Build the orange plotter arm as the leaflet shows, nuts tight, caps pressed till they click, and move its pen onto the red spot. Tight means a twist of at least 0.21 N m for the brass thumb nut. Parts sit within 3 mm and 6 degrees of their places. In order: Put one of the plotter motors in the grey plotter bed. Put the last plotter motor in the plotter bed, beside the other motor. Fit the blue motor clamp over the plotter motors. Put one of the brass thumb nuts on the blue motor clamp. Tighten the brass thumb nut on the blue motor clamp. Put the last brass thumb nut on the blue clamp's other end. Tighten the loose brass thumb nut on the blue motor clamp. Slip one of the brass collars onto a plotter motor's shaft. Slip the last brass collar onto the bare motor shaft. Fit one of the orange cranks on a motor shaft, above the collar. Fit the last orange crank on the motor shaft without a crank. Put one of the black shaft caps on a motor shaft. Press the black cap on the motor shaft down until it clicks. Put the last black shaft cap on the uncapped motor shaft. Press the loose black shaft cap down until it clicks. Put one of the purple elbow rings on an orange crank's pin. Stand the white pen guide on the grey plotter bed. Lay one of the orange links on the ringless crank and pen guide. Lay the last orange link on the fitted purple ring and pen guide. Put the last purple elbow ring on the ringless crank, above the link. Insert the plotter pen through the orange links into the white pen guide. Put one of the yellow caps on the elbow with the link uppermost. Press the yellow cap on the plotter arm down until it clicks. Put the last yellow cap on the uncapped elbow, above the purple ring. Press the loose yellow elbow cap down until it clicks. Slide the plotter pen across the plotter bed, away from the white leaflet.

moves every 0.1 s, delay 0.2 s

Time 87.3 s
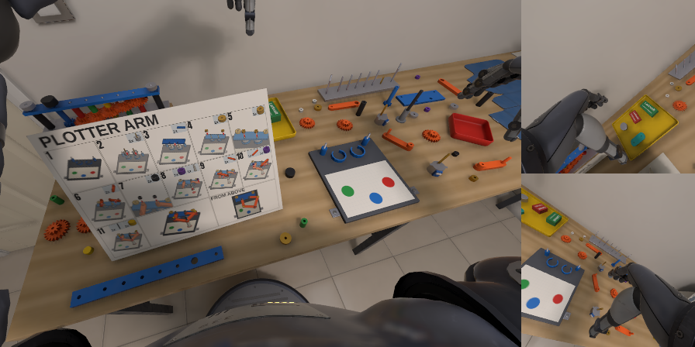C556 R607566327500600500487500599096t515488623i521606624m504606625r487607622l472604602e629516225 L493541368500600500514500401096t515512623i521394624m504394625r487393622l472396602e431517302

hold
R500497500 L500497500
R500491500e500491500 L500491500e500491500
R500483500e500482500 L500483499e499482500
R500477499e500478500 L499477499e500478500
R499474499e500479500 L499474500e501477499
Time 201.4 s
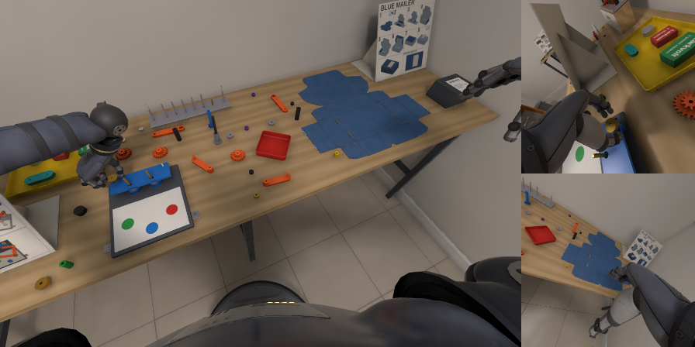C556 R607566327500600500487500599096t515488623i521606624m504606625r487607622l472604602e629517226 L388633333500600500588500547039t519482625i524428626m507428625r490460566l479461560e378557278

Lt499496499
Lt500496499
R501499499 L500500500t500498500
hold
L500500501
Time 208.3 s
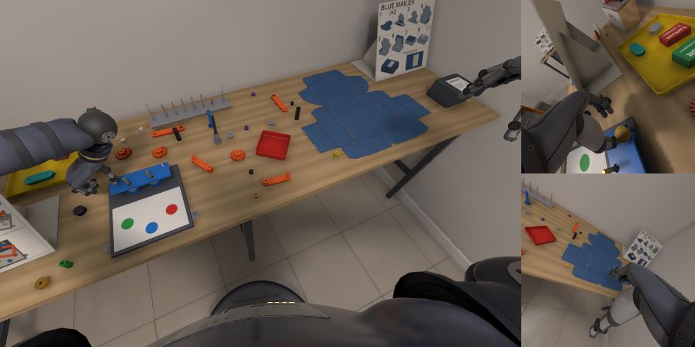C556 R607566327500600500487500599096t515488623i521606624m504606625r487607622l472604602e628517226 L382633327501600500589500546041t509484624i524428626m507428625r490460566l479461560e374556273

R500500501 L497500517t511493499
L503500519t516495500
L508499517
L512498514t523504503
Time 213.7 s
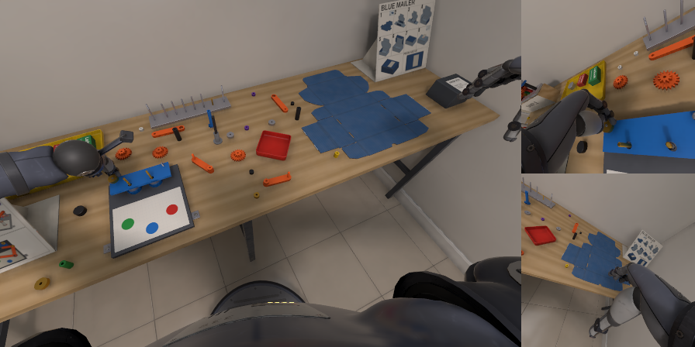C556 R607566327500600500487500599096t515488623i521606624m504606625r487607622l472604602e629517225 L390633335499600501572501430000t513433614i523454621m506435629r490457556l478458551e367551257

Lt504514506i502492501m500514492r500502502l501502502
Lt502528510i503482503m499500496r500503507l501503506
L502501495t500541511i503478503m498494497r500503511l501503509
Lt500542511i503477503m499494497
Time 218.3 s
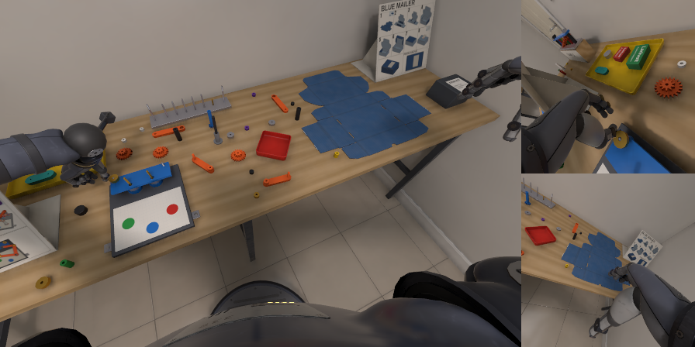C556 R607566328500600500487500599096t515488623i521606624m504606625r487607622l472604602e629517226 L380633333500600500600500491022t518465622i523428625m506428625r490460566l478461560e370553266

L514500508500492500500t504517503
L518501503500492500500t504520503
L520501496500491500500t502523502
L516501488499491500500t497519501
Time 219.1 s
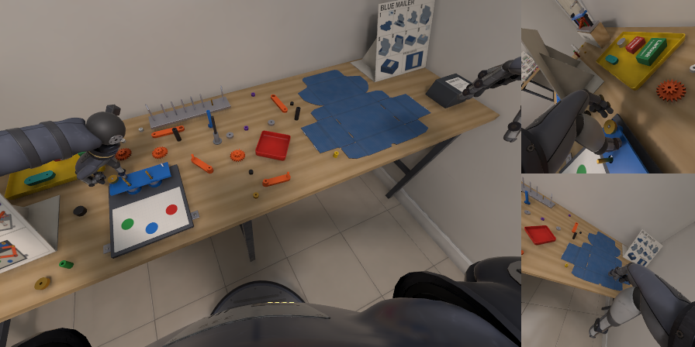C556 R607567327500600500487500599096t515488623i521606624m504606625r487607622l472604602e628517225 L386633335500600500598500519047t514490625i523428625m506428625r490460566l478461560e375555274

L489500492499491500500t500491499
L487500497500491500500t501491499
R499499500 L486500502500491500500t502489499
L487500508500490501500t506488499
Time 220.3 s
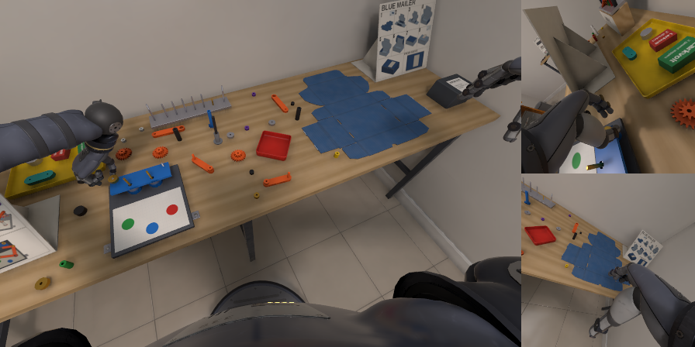C556 R607567327500600500487500599096t515488623i521606624m504606625r487607622l472604602e629517225 L384633335500600499588500547028t523471623i523428625m506428625r490460566l478461560e379557278

L510501504t493502500
R500500501 Lt494500500
R500500501
Lt497500500
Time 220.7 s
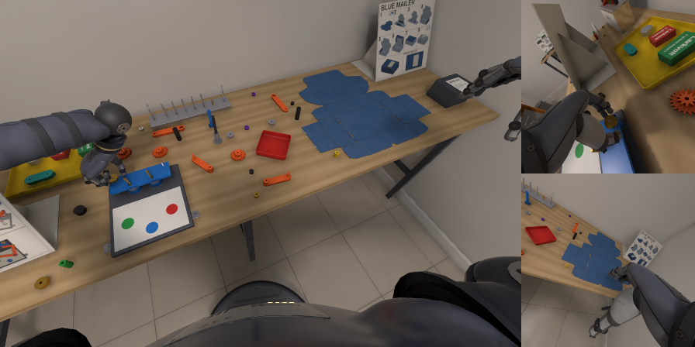C556 R607566327500600500487500599096t515488623i521606624m504606625r487607622l472604602e629517226 L389633334500600500589500547035t519479625i523428625m506428625r490460566l478461560e380556280

R500500499
R500500499 Lt498500500
L498500499
L494500497t499500500
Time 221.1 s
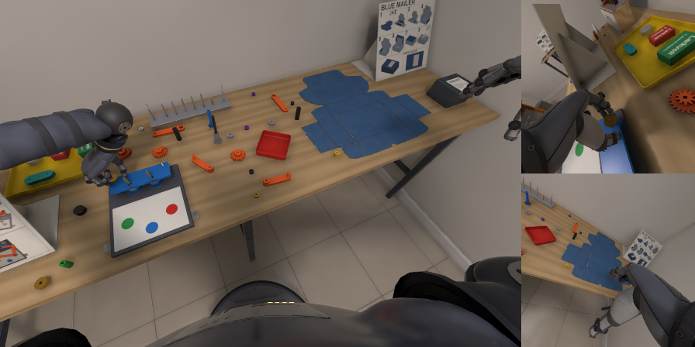C556 R607566327500600500487500599096t515488623i521606624m504606625r487607622l472604602e629517226 L390633335500600500588500547035t515478624i523428625m506428625r490460566l478461560e380556280

L492500493501500500500
L495500488
L496500486t501499500
L493500488
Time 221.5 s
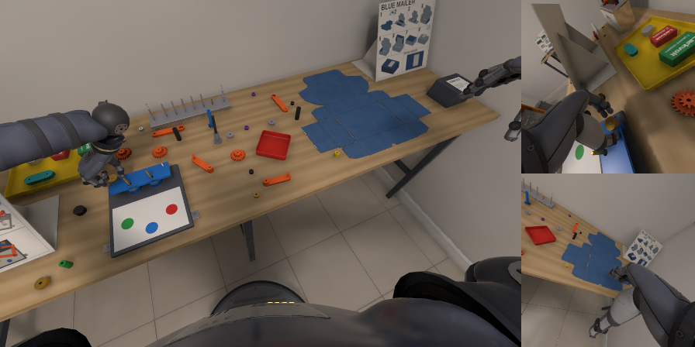C556 R607566327500600500487500599096t515488623i521606624m504606625r487607622l472604602e629517225 L388633334500600500589500547036t513479625i523428625m506428625r490460566l478461560e378556278

L489500492
L485500497t502496499
L484500503t504494499
L485500509500499500500t506490499
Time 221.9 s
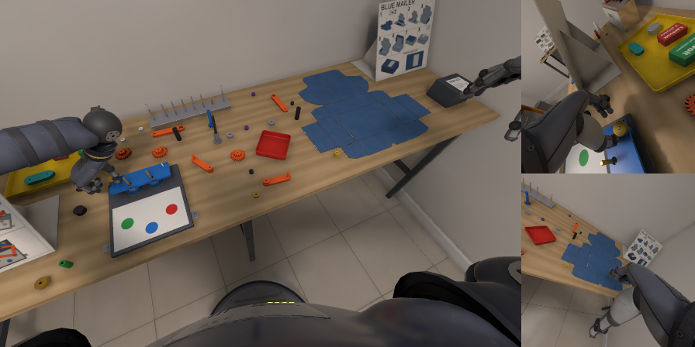C556 R607566327500600500487500599096t515488623i521606624m504606625r487607622l472604602e628517225 L385633328500600501589500546040t512483625i523428625m506428625r490460566l478461560e375555274

R498500501 L488500513t510485499
L493500516t516481500
L498499517t522479500
L504499515t525478500
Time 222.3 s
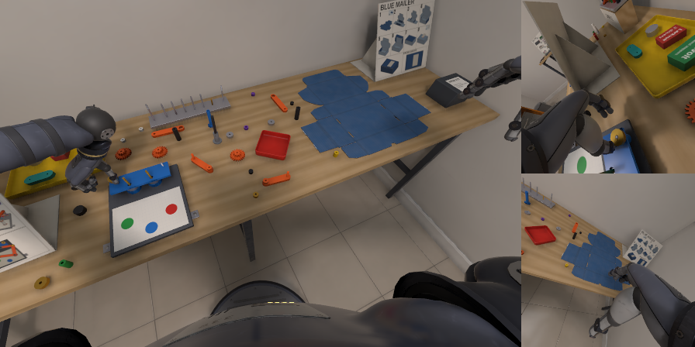C556 R607566327499600500487500599096t515488623i521606624m504606625r487607622l472604602e628517226 L381633330501600499589499546047t500490623i523428625m506428625r490460566l478461560e375555274

R498500502 L507499512t528479499
L507500505t529479497
L506501494t516481495
L505500486t506492497
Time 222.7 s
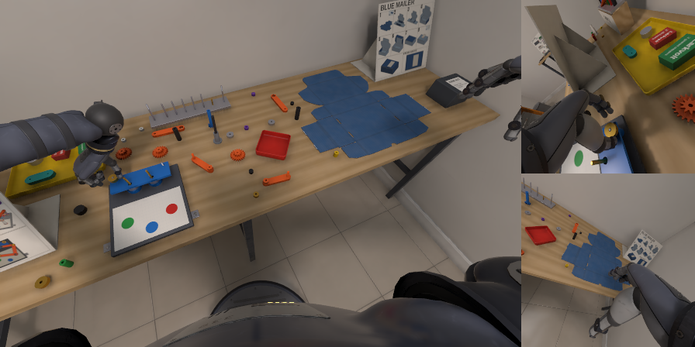C556 R607566327500600500487500599096t515488623i521606624m504606625r487607622l472604602e628517226 L385633335501600500589499546037t515481625i523428625m506428625r490460566l478461560e378556278

L500499483t502497499
L494499484t496499500
L489500487t490498501
L485500491t486496501
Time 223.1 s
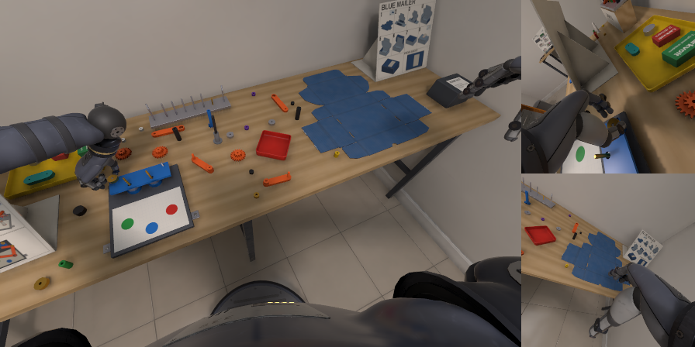C556 R607566327500600500487500599096t515488623i521606624m504606625r487607622l472604602e629517225 L387633331500600501588499547028t538471621i523428625m506428625r490460566l478461560e377556276

R499498498 L484500495t483493501
L488501503t482495501
L494501509t482497501
R501501500 L502500515t486501500
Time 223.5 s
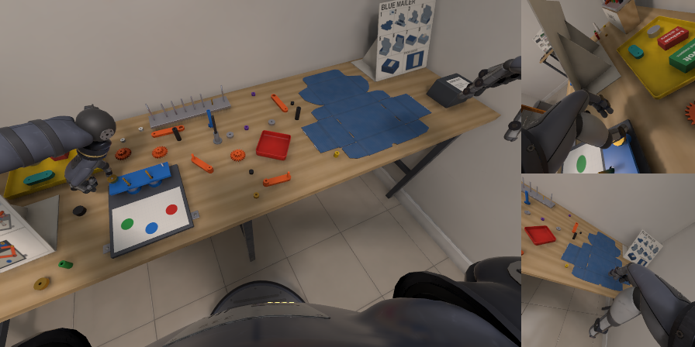C556 R607566327500600500487500599096t515488623i521606624m504606625r487607622l472604602e629517225 L381632329500600501588499547032t535475623i523428625m506428625r490460566l478461560e375555272

L508500514t486502500
R501500500 L513500510t488507500
L517500504t490512502
L519500497t490517503
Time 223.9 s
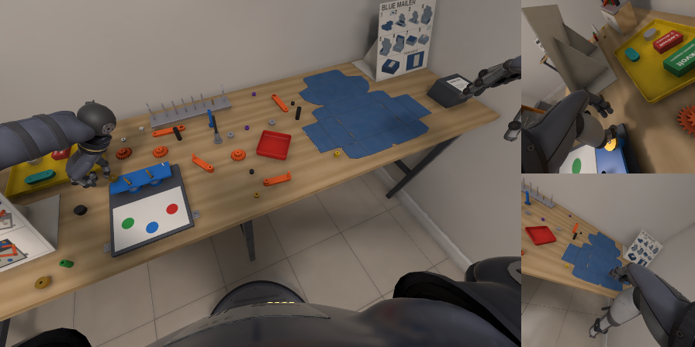C556 R607566327500600500487500599096t515488623i521606624m504606625r487607622l472604602e629517226 L380633333500600500588500547024t517467622i523428625m506428625r490460566l478461560e377556276

L519500490t488522503
L515500484t484527503
L508501480t479526502
L495500483t486511499
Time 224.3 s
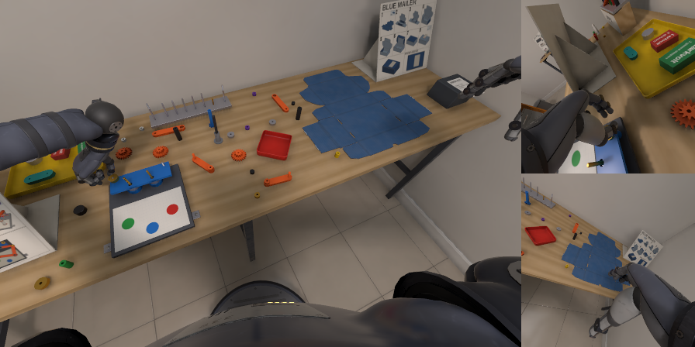C556 R607566327500600500487500599096t515488623i521606624m504606625r487607622l472604602e630517225 L386633334500600502588499548021t524464622i523428625m506428625r490460566l478461560e379556277

L488500490t503498500
L485501497t510491500
R499501502 L486501504t511489500
L490499509t508492500
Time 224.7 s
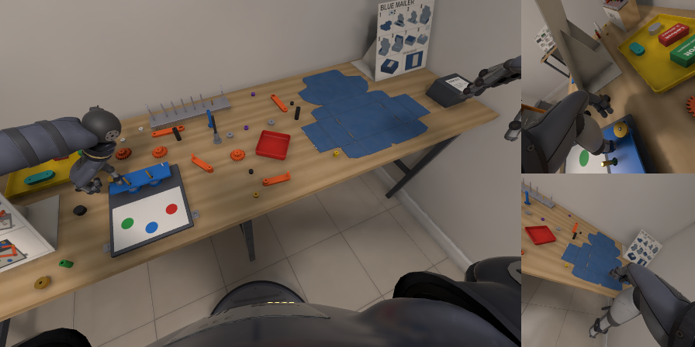C556 R607566327500600500487500599096t515488623i521606624m504606625r487607622l472604602e629517226 L385633328500600501588499547046t503489624i523428625m506428625r490460566l478461560e375556274

R500500500 L492499514t512490501
L496500518t517489501
R498499501 L502501519t520492501e510498514
L509501517t523495502
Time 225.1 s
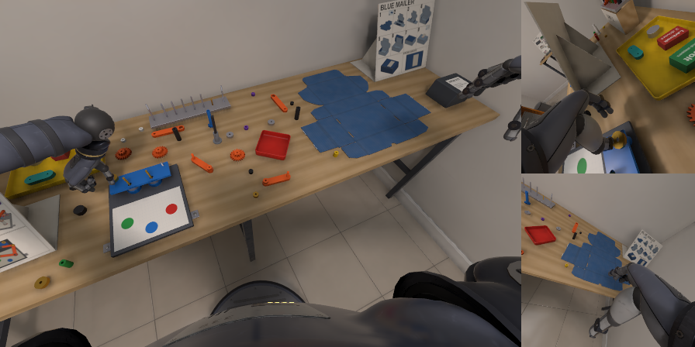C556 R607566328499600500487500599096t515488623i521606624m504606625r487607622l472604602e628517226 L380633330500600499589500546038t501481623i523428625m506428625r490460566l478461560e374556274

L512500514t527499502
L513500509t529505503
L514501507t530511504
L514501511t529517505
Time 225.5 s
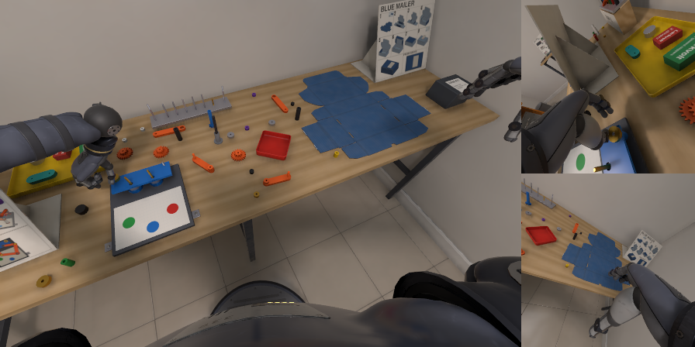C556 R607566327500600501487499599096t515488623i521606624m504606625r487607622l472604602e629517227 L384633333500600499589500546021t500464620i523428625m506428625r490460566l478461560e378556278

L512502513t527519504
Lt519514501
Lt492503501
R498499499 L499500498t484499501i500501500
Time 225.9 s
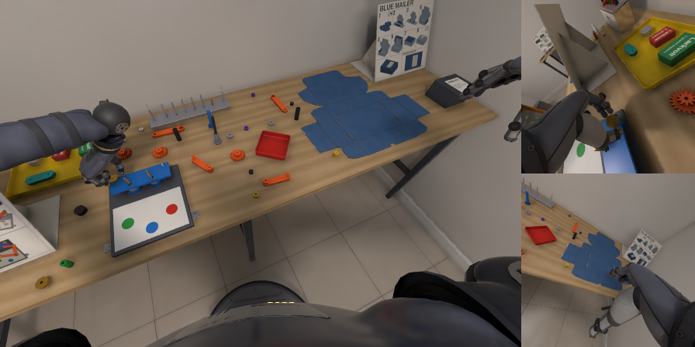C556 R607566327500600500487500599096t515488623i521606624m504606625r487607622l472604602e628517226 L389633335500600501589499546034t529477624i523428625m506428625r490460566l478461560e379556280

Lt484497500
Lt492497500
L501497499t491496499
L502491499t489496499
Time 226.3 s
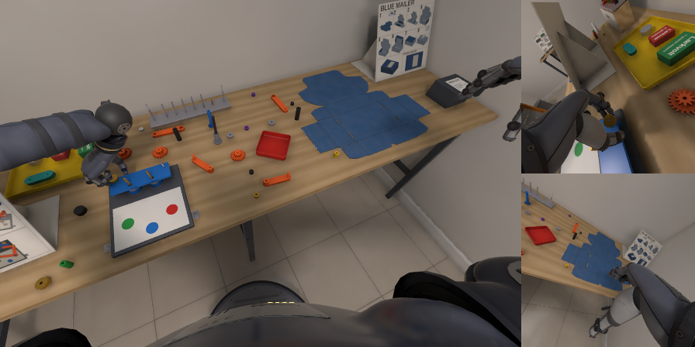C556 R607566328500600500487500599096t515488623i521606624m504606625r487607622l472604602e629517226 L390633335500600501588499547038t524481625i523428625m506428625r490460566l478461560e380556280

L503487499t489497499
R501499499 Lt498500500
R501500500 L501498501t502501500
hold
